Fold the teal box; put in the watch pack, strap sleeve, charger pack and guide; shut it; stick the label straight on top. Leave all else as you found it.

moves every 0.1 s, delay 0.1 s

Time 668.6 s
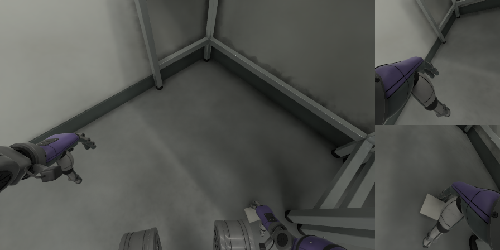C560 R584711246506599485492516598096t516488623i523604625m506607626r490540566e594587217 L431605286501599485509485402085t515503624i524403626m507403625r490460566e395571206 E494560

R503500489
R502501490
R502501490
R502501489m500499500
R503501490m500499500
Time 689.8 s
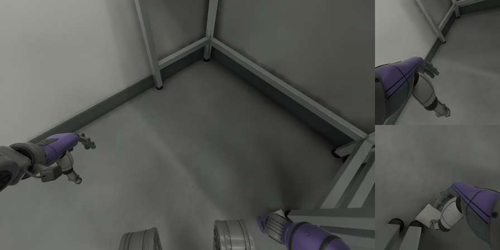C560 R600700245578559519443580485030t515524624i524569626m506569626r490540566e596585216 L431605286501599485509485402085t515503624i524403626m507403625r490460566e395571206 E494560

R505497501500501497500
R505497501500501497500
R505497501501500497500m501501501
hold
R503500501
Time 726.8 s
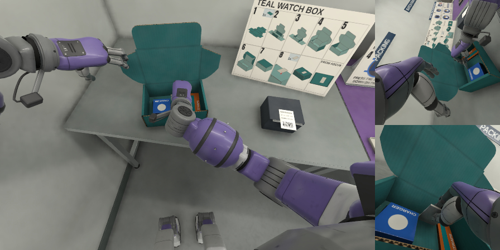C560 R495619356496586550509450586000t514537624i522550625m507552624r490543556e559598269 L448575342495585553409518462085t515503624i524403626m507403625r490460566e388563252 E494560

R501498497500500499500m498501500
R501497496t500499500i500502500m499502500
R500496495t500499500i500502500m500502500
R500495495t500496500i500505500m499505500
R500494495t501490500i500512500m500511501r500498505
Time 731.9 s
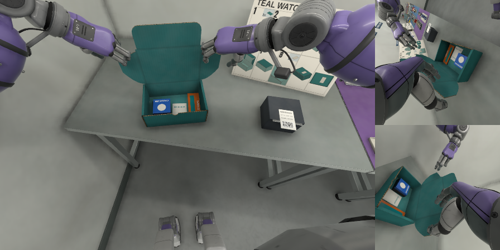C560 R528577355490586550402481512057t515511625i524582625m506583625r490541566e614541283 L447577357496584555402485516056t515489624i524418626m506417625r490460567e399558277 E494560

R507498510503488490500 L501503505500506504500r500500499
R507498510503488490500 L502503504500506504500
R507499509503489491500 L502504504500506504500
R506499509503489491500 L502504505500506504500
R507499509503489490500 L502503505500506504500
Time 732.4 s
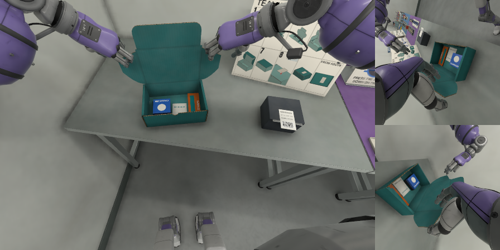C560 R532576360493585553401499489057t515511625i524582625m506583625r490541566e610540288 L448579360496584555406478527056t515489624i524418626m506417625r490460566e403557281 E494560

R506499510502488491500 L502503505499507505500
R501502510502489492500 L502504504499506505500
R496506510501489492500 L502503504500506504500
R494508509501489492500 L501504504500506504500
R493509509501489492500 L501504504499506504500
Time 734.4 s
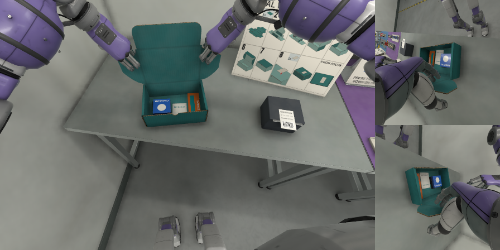C560 R527584371496584554420530448057t515511625i524582625m506583625r490541566e593539304 L452585365496584555422463550056t515489624i524418626m506417625r490460566e411554290 E494560

R496504500 L504504501
R497504500 L504504500
R497503501 L504505500500499500500
R497503501 L504505501
R497503500 L504504501
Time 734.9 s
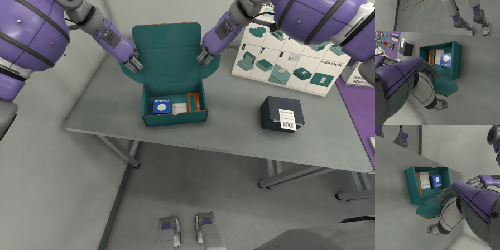C560 R525585371496584554420529448057t515511625i524582625m506583625r490541566e592540304 L454587365495584555421463549056t515489624i524418626m506417625r490460566e412555290 E494560

R497503500500499500500 L504504501
R496503500 L503503501500499499500
R496504500 L502502501500497498500
R496504500 L501501501500496497500
R497503500500502501500 L501501500500495497500
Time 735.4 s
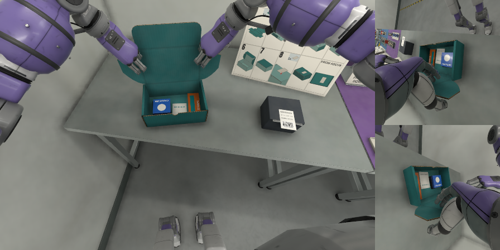C560 R524587371495584554420529447057t515511625i524582625m506583625r490541566e590541305 L456589366495584554419465547056t515489624i524418626m506417625r490460566e413557290 E494560

R497502500500504502500 L502501500500494496500
R498501500500504503500 L502501500501494496500
R499501500499504503500 L502500500501494496500
R499501499499505503500 L502501500500493496500
R498501499500505503500 L502501500500493495500
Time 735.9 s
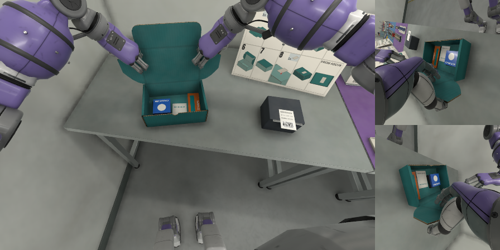C560 R523588371495584554416526452057t515511625i524582625m506583625r490541566e591542304 L457589366495584554413470539056t515489624i524418626m506417625r490460566e411558288 E494560

R499501500500505503500 L502501499501494495500r500500501
R499501500500505504500 L502500499501494496500t501498500
R499501500500505503500 L501500499500493496500
R499501500500504503500 L501499499500493495500t502497500
R498501499499505504500t501501500 L501499499500493495500
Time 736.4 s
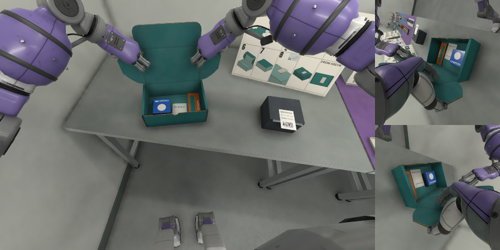C560 R522589371496584554411521460057t514510624i524582625m506583625r490541566e593544303 L457589366495584554407477527058t514490624i524418626m506417625r490460566e410561286 E494560

R498500499499506504500 L501499499500493496500
R499499499500506504500 L501499500501493496500t503497500
R499499499500505504500t501502500 L501499500501493495500m499501500
R499499499500506504500 L501499499501493495500
R499499499500506504500t502502500 L501499499501493495500
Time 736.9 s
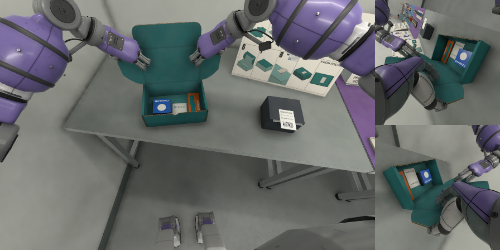C560 R521588371495584554406514470057t514510624i524582625m506583625r490541566e596545301 L458588365495584554402485514057t514489624i524418626m507416626r490460566e408564282 E494560

R499499499500506504500m500499500 L501499499501493495500t504497500m498502499
R499499499499506504500t502502500 L501499500501493495500
R499499499499506504500m500499500 L501499500500493496500m498502500
R499499499500506504500e505498497 L501499500501493496500t504498501m498503500
R499499499500506504500 L501500499501493496500t504499501
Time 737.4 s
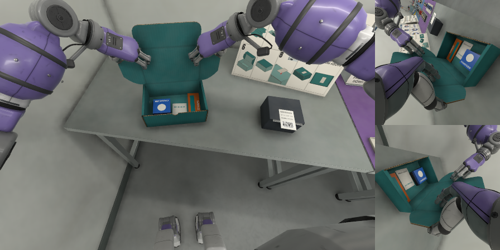C560 R521588370495584554402508480056t514511624i524582625m506582625r490541566e597546299 L458587364495584554400492504055t514488624i524418626m507417625r490460566e407565280 E494560

R499499498500506504500 L501500499501493496500
R499499499500506504500 L501500499501494496500m498502500
R499499499500505504500t502501500 L501500500501494496500
R499499499500505504500 L501500500501494496500t504499500
R499499498499506504500t503501500 L501500499500494495500e497502494
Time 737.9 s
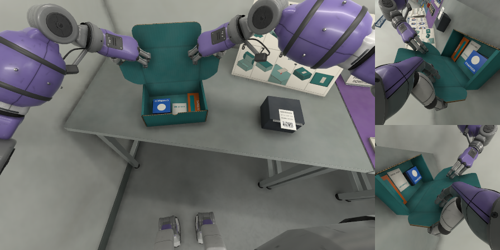C560 R520587369495584554401501489055t514512624i524582625m507582625r490541566e600546297 L459586363495584554400499493054t515488625i524418626m506419625r490460566e406567277 E494560

R499499498499506503500 L501500499500494495500m498500500
R499499499500506503500m499501501 L501500500501493496500t504500500
R499499499500506504500 L501500500501493496500
R499499499500506504500 L501499499501494496500m499499501
R499499500500504503500m499501500 L501499499501496497500t503500500
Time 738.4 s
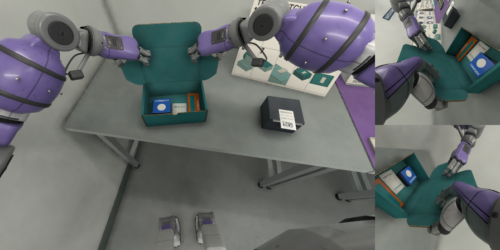C560 R520586368495584554400494501055t515512624i524582625m507582626r490541566e602547295 L460586363495584554402506481054t516488625i524418626m505419625r490460566e405569274 E494560

Rt503500501 Lm500498501
Lm500498500
Lt502500500m500497500
hold
Rt502501500 Lt501500500m500497500
Rm499501500
Lt501500500
Rt502501499 L501501501t501500500
hold
L500501500t501500500
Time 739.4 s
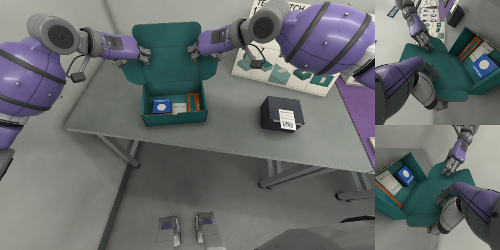C560 R520586368495584554400492503055t515512624i524582625m506582625r490541566e602547295 L460586363496584554403508479056t516489624i524418626m506417625r490460566e405570273 E494560

Rt502500500 Lt500499500
R499500500500502501500m499502500 L500501500500498500500m500499500
R498500499500505502500 L502500499500496498500
R497499497500507504500 L504499498501494496500
R496499497500508505500 L505498498501493495500
R496499497500508505500 L505498498501492495500t502499500m501500500
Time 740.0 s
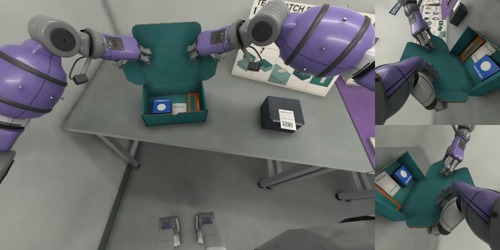C560 R519586367495584554401488510056t515511624i524582625m506582625r490541566e602548294 L461586362495584554404512473057t514490624i524418626m506417625r490460566e405572272 E494560

R496499497500508505500 L505499499501492496500m500501500
R497499498500508505500t502501501 L504499499501493496500t502498500
R497499498499507504500 L504499499500493495500
R496499498500506504500 L504499499500493496500t502497500
R495500497500504503500 L505500498
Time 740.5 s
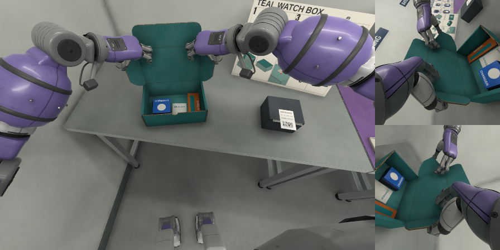C560 R517585366496584554404481522056t515511625i524582625m506582625r490541566e603550293 L463585361495584554410519462057t515490624i524418626m506418625r490460566e406574270 E494560

R495500497 L505500498501499499500
R495500497 L505500498
R495500497500501500500t500502500i500499500m501500500 L505500497
R494500497t500507500i500496500m501496500r500500499 L505500497500499500500t501497500
R494500497t500512499i499494500m500493499r500500497 L506499498
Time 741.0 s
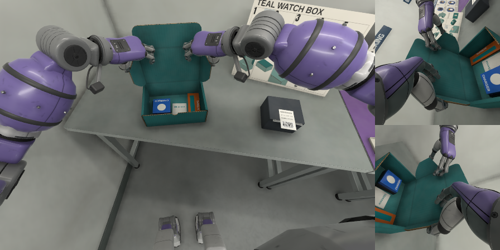C560 R514585364496584554406478526058t515510625i524582625m506584625r490541566e601553293 L466585360495584555412522459056t515489624i524418626m506418625r490460566e407576269 E494560

R494500497t501515498i499493499m500493498 L506499499
R494500498t500499499i500503500m500502500r500500501 L506500499
R494499498t500494500 L506500499
R495499497t500492500 L507500499t501496501
R495499498t501496500 L507500499
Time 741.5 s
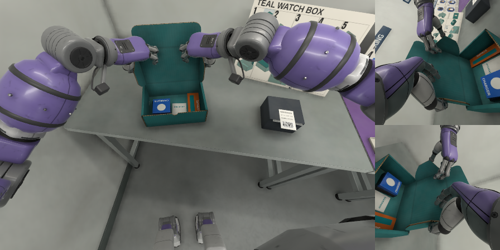C560 R511585363496584554406478526056t514510624i523581625m506581625r490541565e600554294 L469585359494584555412522458057t515490624i524418626m506418625r490460566e409577270 E494560

R494500499t501500500i500501500e497499503 L506500499
R493500499 L506500500t501496500
R495500499t502504500 L505500501
R497500499t502506500
Rt502507500
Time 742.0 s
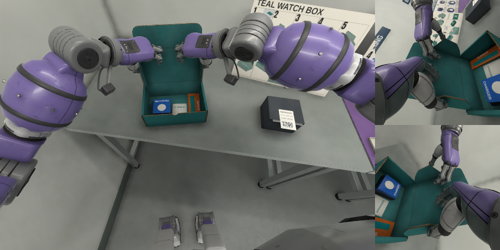C560 R509585363496584554406478526061t514506624i524582625m506582625r490541566e598554295 L472585359494584555412522458056t515489625i524418626m506418625r490460566e410578271 E494560

Rt502507501
R500500500t502507501 Lt501497499
Rt502507500
Rt502506500
hold
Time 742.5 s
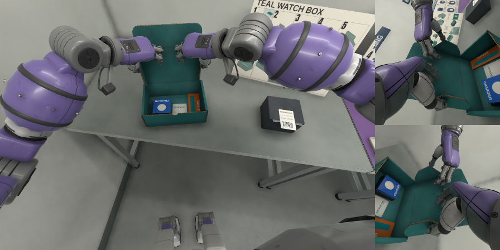C560 R509585363496584554406478526056t515511625i524582625m506582625r490541566e598554295 L472585359494584555412522458055t515488624i524418626m506418625r490460566e410578271 E494560

hold
R508499502 L496499500
R517497503 L492498500
R519495503 L490497500
R515493502 L489497500
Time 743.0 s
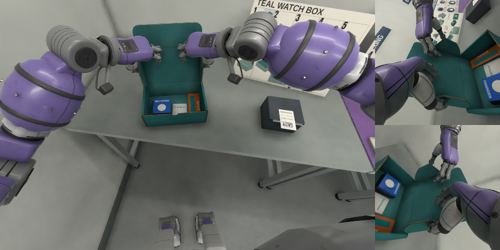C560 R512585363496584554406478526054t516513625i524582625m506582625r490541566e601553294 L470585359495584555412522458055t515488624i524418626m506418625r490460566e409577271 E494560

R512493502t500501499 L488496500
R512492502 L488494501
R510487500t500499499 L488493500t501499500
R508482498t499498500 L488492500
R507481497t499497500 L491490499t500501501
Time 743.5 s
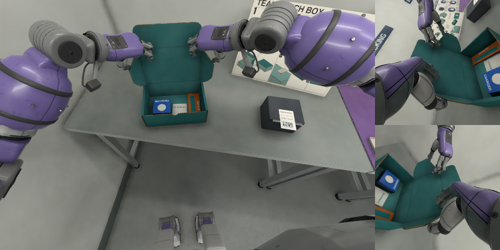C560 R519580364496584554406478526053t516514624i524582625m506582625r490541566e605548291 L464582359494584555412522458054t515487624i524418626m506418625r490460566e406575269 E494560

R506481498500500501500 L494488498
R502487497500504504500 L495487497t499502500
R496493495499508507500 L495487497
R493495494499509509500 L496487497
R493495494499509509500 L496488497499500500500
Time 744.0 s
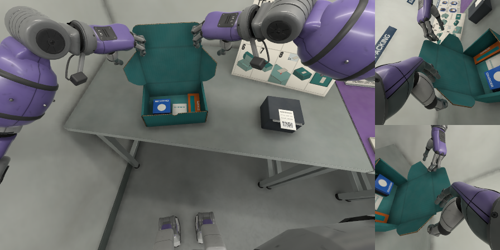C560 R520572362494584554410472533055t515512624i524582625m506582625r490541566e607547289 L460575358495584555412522458055t515488624i524418626m506418625r490460566e402571269 E494560

R493496494499510510500 L495490498497498499500
R492496494499510509500 L495494498494496497500
R492495494499509509500 L494495499493495497500
R493495495499509509500 L493495499493495497500
R493496494499509509500 L494495499493496497500
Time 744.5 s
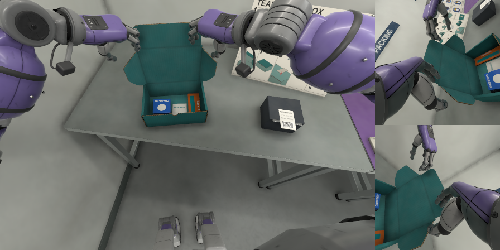C560 R516569359489583554422459547055t515512624i524582625m506582625r490541566e606552288 L457571357494587548415521452056t515489624i524418626m506418625r490460566e402568271 E494560

R492496494499510509500e494512500 L494495499493496497500
R493495494500510509500 L493496499494495498500
R493495494500509509500 L493496499494495498500
R493496494499509509500 L493497499493495497500
R493496495499510509500 L494497499493495497500
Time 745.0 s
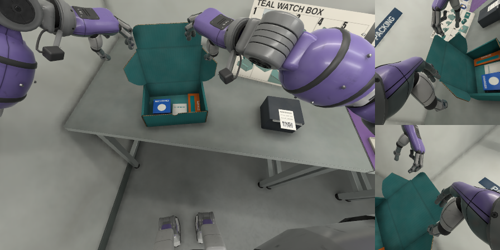C560 R512566356484582556442447561055t515512624i524582625m506582625r490541566e601561288 L453569356495593536421518442056t515489624i524418626m506418625r490460566e401565274 E494560

R493496494499510509500 L494496499493495497500
R493495494499509509500 L494495499493495497500
R492495494499509509500 L493496499493495497500
R492495495499509508500 L494496499494496498500
R495497496500506505500 L496497500496498499500
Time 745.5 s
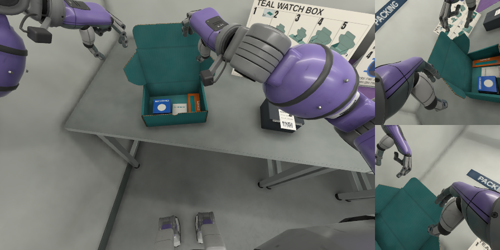C560 R508564353480580557461440570055t515512624i524582625m506582625r490541566e595568289 L450567355498597524427515433056t515489624i524418626m506418625r490460566e401563276 E494560

hold
R500501500500500500500
hold
hold
R500500500
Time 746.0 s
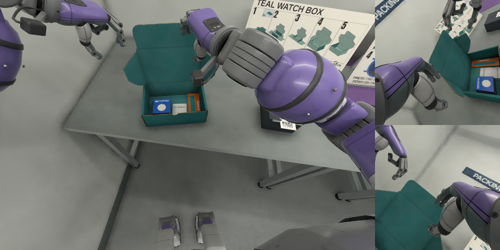C560 R507563352480579558468439572055t515512624i524582625m506582625r490541566e592571289 L449567355498598520428513432056t515489624i524418626m506418625r490460566e401562276 E494560

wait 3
Rt500499501i500502500 L499500500
Rt500494501i500507501m500504501r500498505
Rt500486501i499512501m499512501r499500525
Rt500480499i498519499m498519500r498527550
Rt500482498i498517498m498520499r498555551
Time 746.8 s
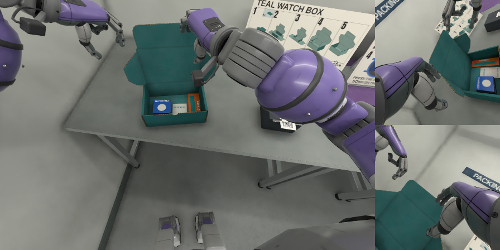C560 R507563352480579558468439572080t515499625i523595626m505593626r489541592e592571289 L449567355498598520428513432056t515489624i524418626m506418625r490460566e401562276 E494560

Rr498565530
Ri499504499r500538508
Rr500518498
Rr500507498
R496499505499502500500
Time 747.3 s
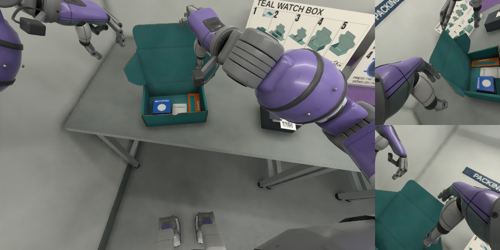C560 R507563352480579558468439572096t515488623i521606624m504606625r488603622e592571289 L449567355498598520428513432056t515489624i524418626m506418625r490460566e401562276 E494560

R489498513497506500500
R483497519495508500500
R482496521495509500500r500501500e466497523
R482496522496509500500
R483496521496509500500
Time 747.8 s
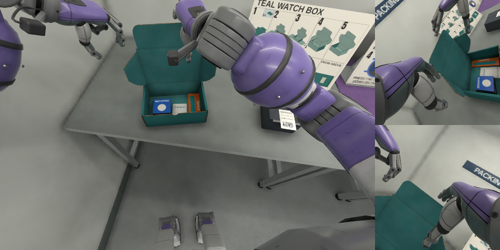C560 R500562360486583554477444580096t515488623i521606624m504606625r488607621e580570297 L449567355498598520428513432056t515489624i524418626m506418625r490460566e401562276 E494560

R483497522496509500500
R484502523497508500500
R485505523498507500500
R485505523498507500500
R487507519499505500500
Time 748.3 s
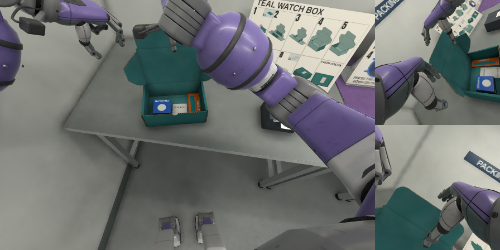C560 R491563374495587550491450586096t515488623i521606624m504606625r488607621e560567306 L449566355498598520428513432056t515489624i524418626m506418625r490460566e401562276 E494560

R491514512e491499501
R495518508500501500500
R497519507
R497515505
R498507502
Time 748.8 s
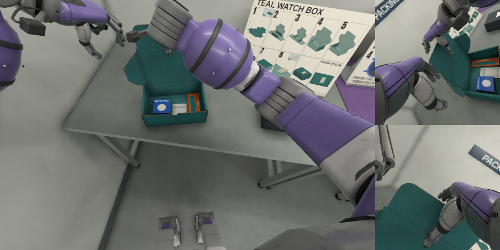C560 R488571378496587549493451587096t515488623i521606624m504606625r488607621e557568306 L449566355498598520428513432056t515489624i524418626m506418625r490460566e401562276 E494560

hold
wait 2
R501501500
R501503501
R501504501
R501504500
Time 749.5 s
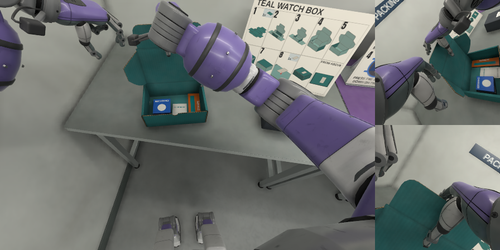C560 R488572379496587549493450587096t515488623i521606624m504606625r488607621e557569305 L449566355498598520428513432056t515489624i524418626m506418625r490460566e401562276 E494560

R500504500
R500505500
R500505500
R500505500
R500504500
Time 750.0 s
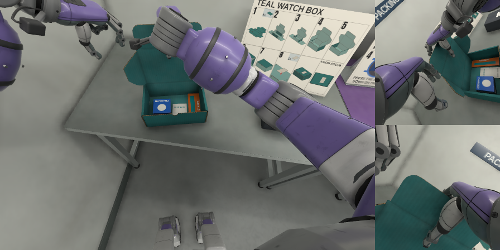C560 R488575379496587549493450587096t515488623i521606624m504606625r488607621e557571304 L449566355498598520428513432056t515489624i524418626m506418625r490460566e401562276 E494560

R501504500
R501504500
R500504500
R500504500
R500504500
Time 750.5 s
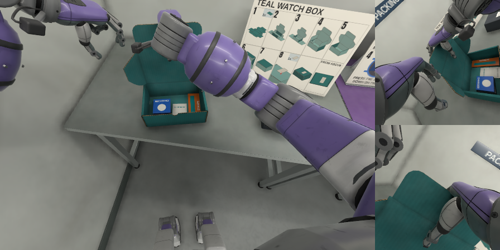C560 R488577379496587549493450587096t515488623i521606624m504606625r488607621e557571303 L449566355498598520428513432056t515489624i524418626m506418625r490460566e401562276 E494560

R500504500
hold
R500500500
hold
hold
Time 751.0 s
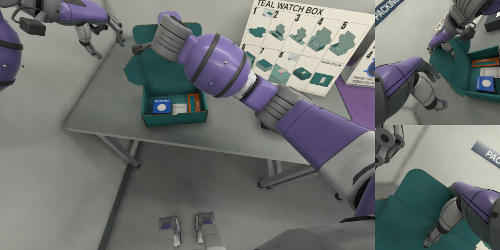C560 R488577379496587549493451587096t515488623i521606624m504606625r488607621e557572303 L449567355498598520428513432056t515489624i524418626m506418625r490460566e401562276 E494560

hold
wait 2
R500500501502500500500
R500500502503500501500
R501500502504499501500
R501500502505499500500
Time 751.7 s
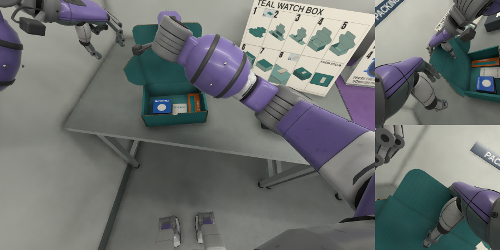C560 R488577379495585552493448585096t515488623i521606624m504606625r488607621e558572303 L449566355498598520428513432056t515489624i524418626m506418625r490460566e401562276 E494560

R501500502505500500500
R500499500505500501500
R500499499505500501500
R501500498505500501500
R501500498505500501500
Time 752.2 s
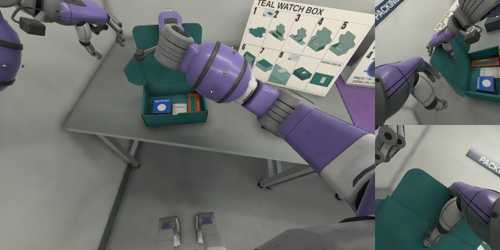C560 R489577380495581558493441581096t515487623i521606624m504606625r488607621e559574301 L449566355498598520428513432056t515489624i524418626m506418625r490460566e401562276 E494560

R500500498506500501500
R500500498507500501500
R500500498507500501500t500502501
R500501498506500501500
R500502498506500500500t501504501
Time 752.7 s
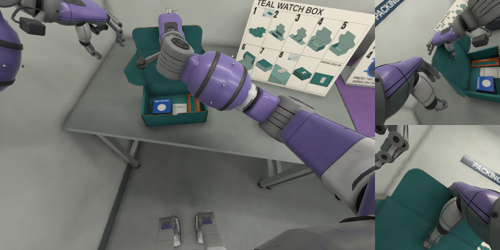C560 R488576379494575566494433574096t515485622i521606624m504606625r488607621e560576299 L449566355498598520428513432056t515489624i524418626m506418625r490460566e401562276 E494560

R500502498506500500500
R500503498506500501500t501505502
R501503498506500501500
R501504498506500500500t501506502
R501504500505501500500t501506502
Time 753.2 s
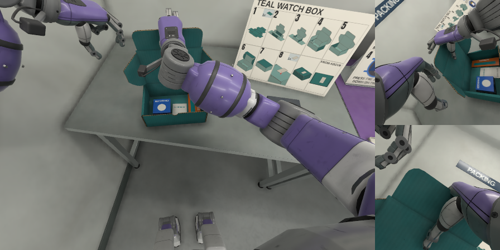C560 R489575377493568573494426567096t515486622i521606624m504606625r488607621e562579297 L449566355498598520428513432056t515489624i524418626m506418625r490460566e401562277 E494560

hold
Rt501506502
Rt501506502
Rt501506502
R500504501503500501500t501507502
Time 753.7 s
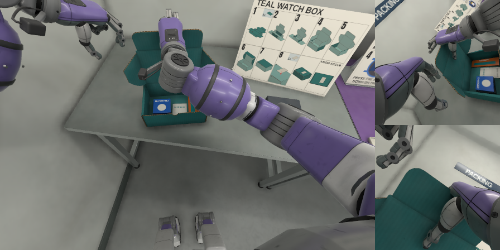C560 R489575377494566575494425566096t515487623i521606624m504606625r488607621e562579297 L449566355498598520428513432056t515489624i524418626m506418625r490460566e401562277 E494560

R500505499504500501500
R501507497506500501500e504503496
R501508497506501501500
R501509497506501501500
R500510497505500500500
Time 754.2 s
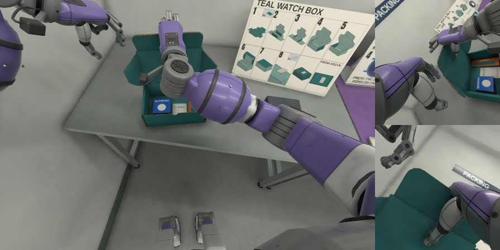C560 R489575376493562578495422562096t515490623i521606624m504606625r488607621e563580296 L449566355498598520428513432056t515489624i524418626m506418625r490460566e401562277 E494560

R500511498505500500500
R500510498t500497499
R500509498504500501500t499495499
R500508497
R500508497503501500500
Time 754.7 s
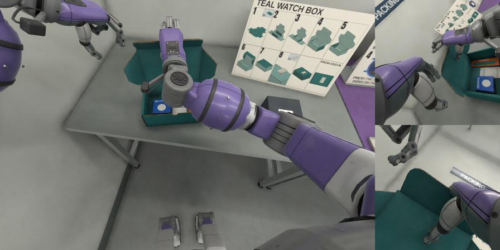C560 R489578373493557582495418557096t515490623i521606624m504606625r488607621e564583293 L449567355498598520428513432056t515489624i524418626m506418625r490460566e401562277 E494560

R500508498503501500500t500499500
R500508498503500500500
R500508498
R500508498502500500500
R500508498503500500500
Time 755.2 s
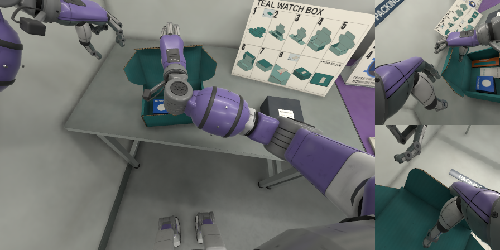C560 R489581371493554584495416554096t515488623i521606624m504606625r488607621e564584291 L449566355498598520428513432056t515489624i524418626m506418625r490460566e401562276 E494560

R500509498503501500500
R500509499503501500500
R500509500503500501500
R500508500503500500500
R500508500503500500500
